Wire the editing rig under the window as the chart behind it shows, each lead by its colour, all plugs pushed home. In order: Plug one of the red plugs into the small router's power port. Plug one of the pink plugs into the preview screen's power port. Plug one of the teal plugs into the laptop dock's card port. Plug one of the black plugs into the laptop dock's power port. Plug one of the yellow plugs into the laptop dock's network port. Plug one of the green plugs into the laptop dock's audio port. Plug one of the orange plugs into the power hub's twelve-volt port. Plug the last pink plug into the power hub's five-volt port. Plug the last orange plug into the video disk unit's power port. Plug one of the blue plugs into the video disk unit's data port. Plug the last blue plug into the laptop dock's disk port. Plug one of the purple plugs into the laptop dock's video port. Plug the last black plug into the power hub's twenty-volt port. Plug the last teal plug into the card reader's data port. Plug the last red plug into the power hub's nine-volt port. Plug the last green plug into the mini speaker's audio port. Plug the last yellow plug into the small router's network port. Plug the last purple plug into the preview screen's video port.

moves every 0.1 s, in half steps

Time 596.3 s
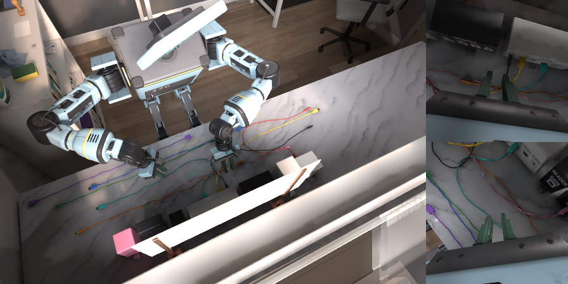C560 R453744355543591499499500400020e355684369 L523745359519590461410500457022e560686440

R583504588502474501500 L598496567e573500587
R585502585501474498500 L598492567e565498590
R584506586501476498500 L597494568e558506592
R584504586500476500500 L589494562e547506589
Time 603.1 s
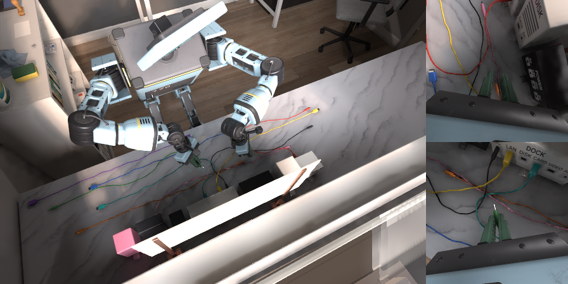C560 R485750364537591480452500412008e393675365 L543746379542591502503500400019e563686443

R462500412500558500500e483492501 L465504488500446500500
R460500412499558502500 L467506490500450500500
R461498413497558500500 L471504491500456500500
R467502419499552502500 L480504493500468500500
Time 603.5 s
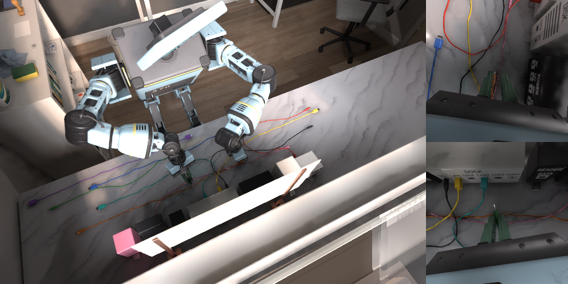C560 R476750344525591466419500441008e390674365 L537747376539591516538501407019e554689434

R476506427500542500500 L488502495500482500500e484494488
R490512441500528500500 Le491488495
R501514456499514502500 L498498499
R508514472 L500500500500500500500
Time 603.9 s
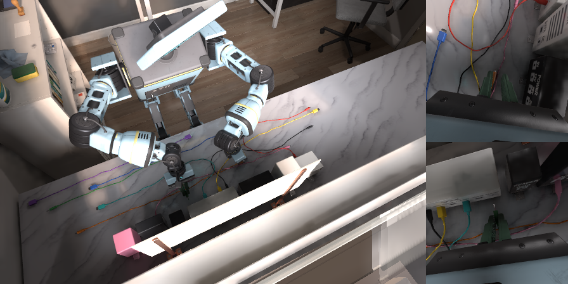C560 R475753333518591462410500457008e392677364 L536747376538591518542501409019e552688432

R507510485
R504502493498500499500
L500500500
hold
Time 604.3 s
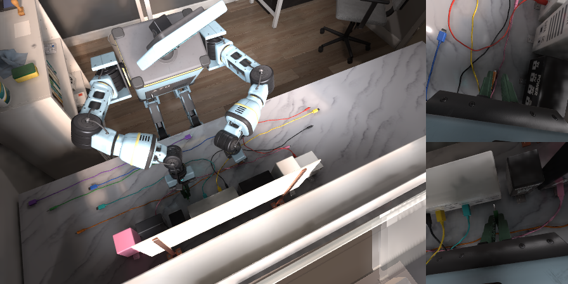C560 R476753331518591462410500457008e393678364 L536747376538591518542501409019e552688432

hold
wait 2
R502508494
R506514490
R508518488e513504500
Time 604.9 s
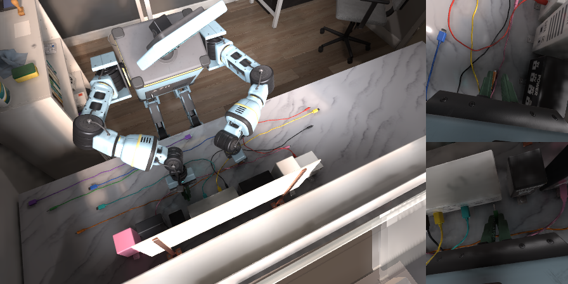C560 R476755330518591462410500457008e394680363 L536747376538591518542501409019e552688432

R508516488e513504500
R508508488
R506504487
R507500485
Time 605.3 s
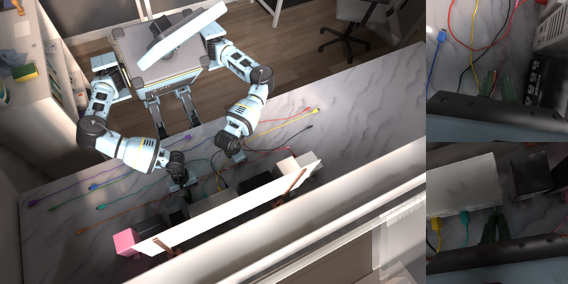C560 R478757327518591462410500457008e396681363 L536747376538591518542501409019e552688432

R507500485
R506498487
hold
hold
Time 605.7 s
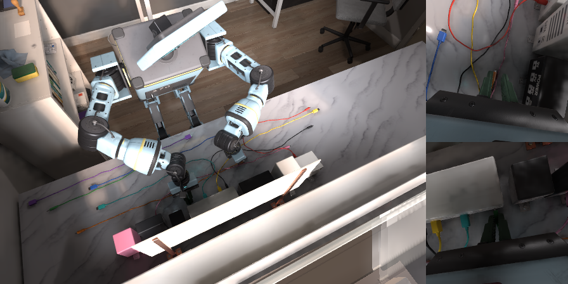C560 R478757326518591463410500457008e398682363 L536747376538591518542501409019e552688432

R507498485 L508512507
R512498476 L515526516
R511498478 L527546526
L533562529e533522526
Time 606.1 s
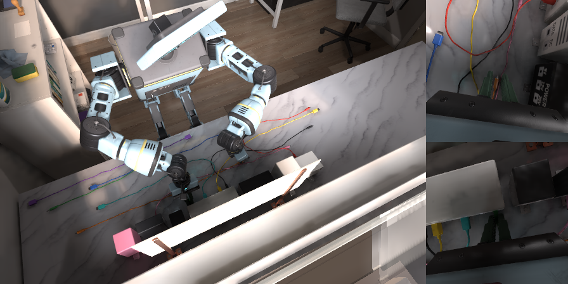C560 R479757324517592463410500457008e399683363 L540754380538591518542500409019e556691435

R504498493 L524564521e521524516
R501498498 L511556509500502500500e511522509
R500498500 L503538500
L501520498
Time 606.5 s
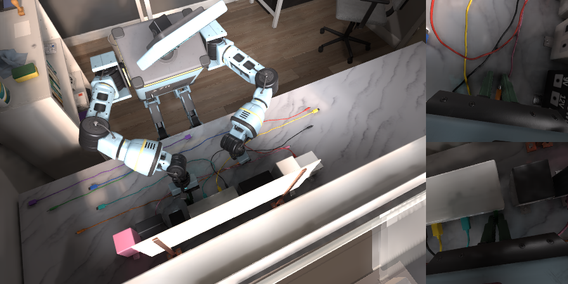C560 R479757324518591462410500457008e398682363 L542764382538591518542501409019e558695437

L504508493
L505502485
L503502484
L496502486
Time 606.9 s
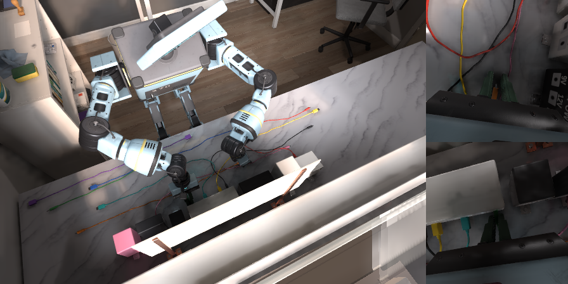C560 R479757324518591462410500457008e398682363 L543764380538590518542501409018e557696435

L485502487497500500500
L473502485
L468502485
L468502485
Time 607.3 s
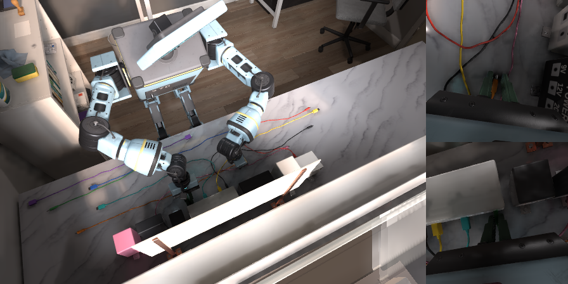C560 R479757324518591462410500457008e398682363 L539764377539591518542500409019e554697433

L469504487
L472504489
hold
L488504495
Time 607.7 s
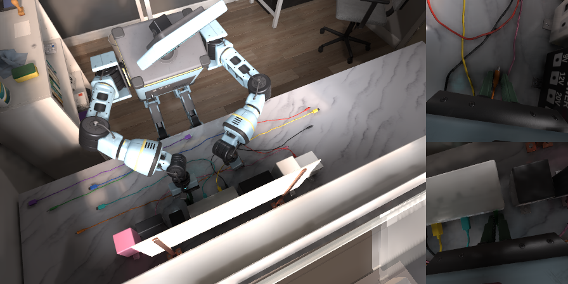C560 R479757324518591462410500457008e398682363 L535764375539590518542500409019e551697430

hold
hold
hold
R500500500500500500500
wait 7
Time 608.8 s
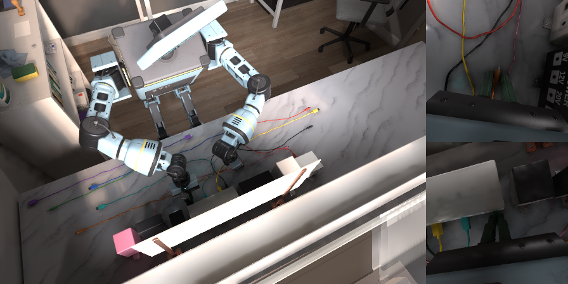C560 R479757324518591462410500457008e398682363 L534764375539590518542500409019e550698430

R500500500500500500511 L496504499499500502481
hold
hold
hold
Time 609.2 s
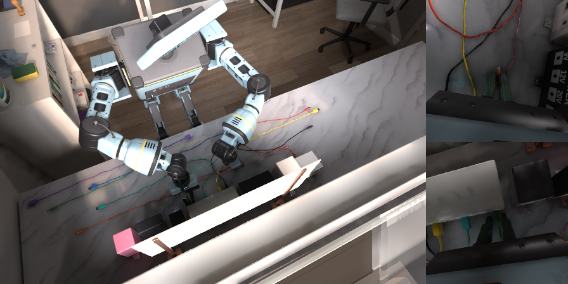C560 R479757324518591462410500457019e398682363 L534764375539590518542500409010e550698430

hold
R500496500 L501498498
R497488503 L501488498
R494474513 L500464500
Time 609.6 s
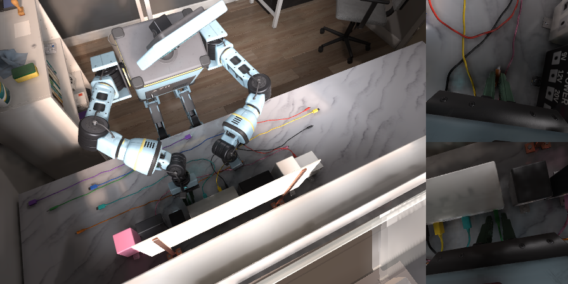C560 R479755325518591462410500457019e398681363 L534763375538591517542500409010e551697430

R485462524500502497500 L502444501500504500500
R468458531501508498500 L504442498500512500500
R447462528500516500500 L507452498502524501500
R420476507500532500500e445470508 L510472495502540501500
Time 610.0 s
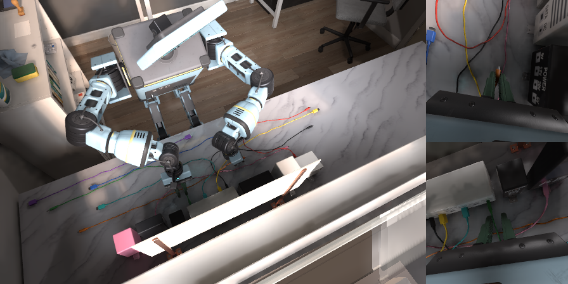C560 R470747331515591460406501465019e390675364 L535751375540591512529500404010e552691432

R398488483500546500500e434494503 L512488492501550498500e520480517
R384496469502554501500e428514501 L512496492501556498500e523484522
R377502462502558501500e432512505 L512498492500558500500e528490529
R377502459499558502500 L514500493499558502500e532494530
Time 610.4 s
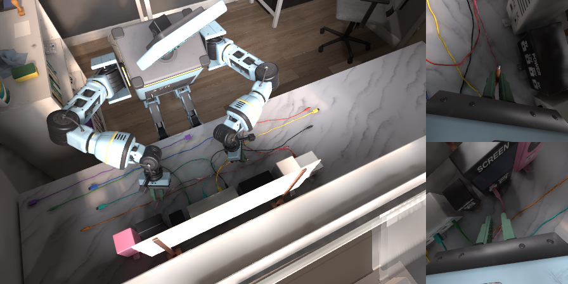C560 R444746324498591458400501506019e375676365 L537750373542591495487500401010e558688437

R378502461499558502500e435524507 L514500493500558500500e531494532
R378502461500558500500 L512498492500558500500e529496531
R375504461502560501500 L511500491500558500500e531496535
R380498462499558502500 L512498492500558500500
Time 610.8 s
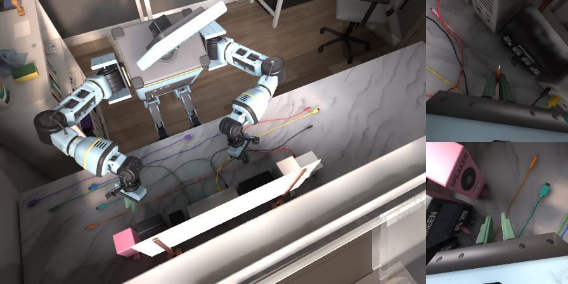C560 R417747315480591463412500548019e361679368 L540750371535591477445500416010e564687444

R381500463499558502500 L511498494502558501500
R378502463500558500500 L509500492502558501500
R381502463500556500500e470510511 L509502492500556500500
R393500468500552503500e478516507 L510506488499546502500
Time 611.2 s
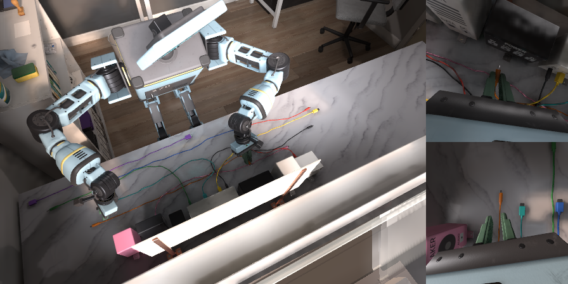C560 R391747307467591475441500580019e353682370 L542750369523591465416500446010e570688452

R412500474500544503500e485524503 L513510482500534500500
R442502484500528500500e487518502 L515516476500518500500
R471500491500512500500e496502502 L514516475500508500500
R490498496499504502500 L507514482
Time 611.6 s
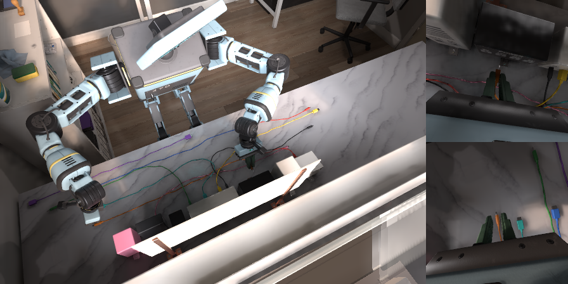C560 R380747304462591482456500590019e350686371 L545753365518591462410500457010e571690452

L502508491
L503500497
hold
hold
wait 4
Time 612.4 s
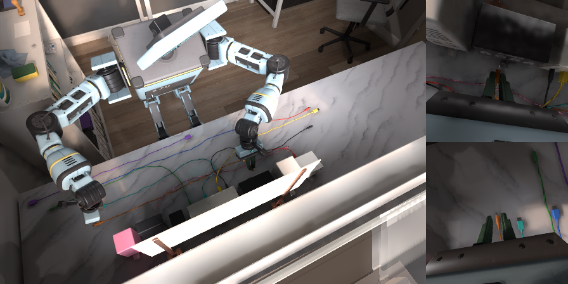C560 R380747304462591481456500590019e350685371 L545754364518591462410500457010e571691452

L502506494
L505514488
L505518485498500499500
L505516485
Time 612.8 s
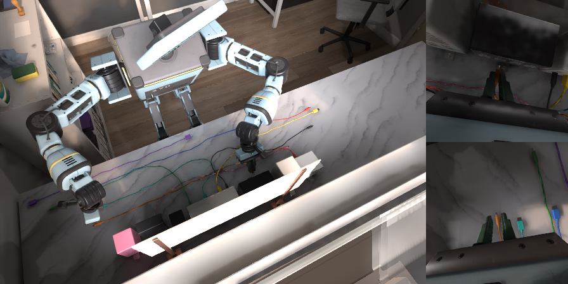C560 R381747304462591481456500590019e350685371 L546757362518591462410500457010e570693450

L506508487
L507502485
L507500485
L506500487
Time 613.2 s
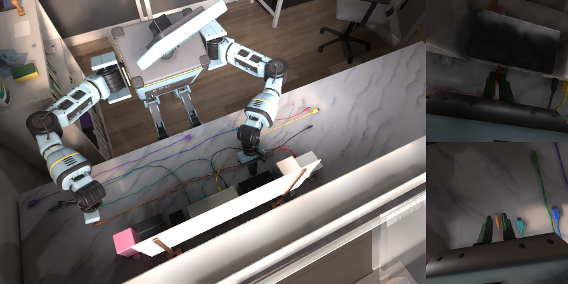C560 R381747304462591481456500590019e350685371 L548757359518591462410500457010e569694449

hold
R501502498
hold
hold
